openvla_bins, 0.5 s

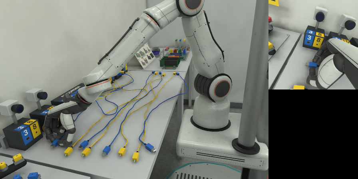R -291 207 727, -14 99 7, -87 -16 47, 8, tips 24 46 155, 25 88 156, 9 62 105, -14 57 94, -30 55 85. Base. Camera 429, -8 -93 -36

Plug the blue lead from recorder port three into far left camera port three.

128 130 127 117 125 111 14 128 128 128 128 128 128 128 128 128 128 128 128 128 128 128 128 128 128
